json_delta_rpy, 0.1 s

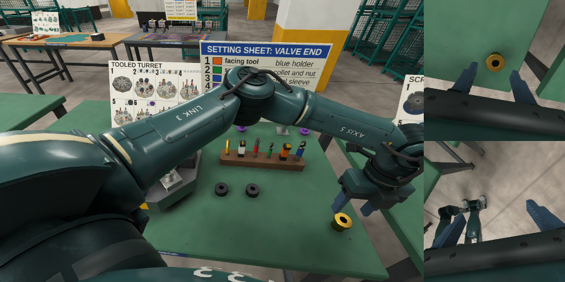R 352 -371 224, 0 0 -100, 0 -100 0, 110. L 495 -58 88, -1 0 -100, 56 -83 -1, 59. Base. Head 40 40. Camera 94 54 506, 58 49 -64, 64 -77 0

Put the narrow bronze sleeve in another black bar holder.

{"left": {"position": {"x": 0.8, "y": -1.6, "z": -1.4}}}
